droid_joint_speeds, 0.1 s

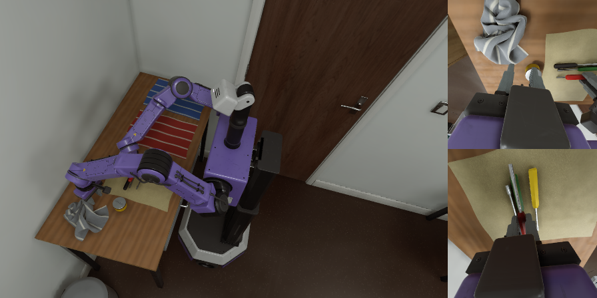R joints 120 -8 49 81 115 68 -44, 479 67 182, 1 -1 -100, -100 2 -1, 16. L joints 141 2 -2 87 16 -64 0, 562 270 251, 0 0 -100, -26 -97 0, 35. Torso joints 728. Base. Camera 81 652 1365, 0 -58 -82, -97 -19 14

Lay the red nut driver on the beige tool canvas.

[-0.13, -0.17, -0.01, -0.11, -0.03, -0.06, 0.12, 0.88, -0.08, 0.05, -0.03, -0.15, 0.08, -0.12, 0.10, 0.63, -0.001, 0.000, 0.000, 0.00]
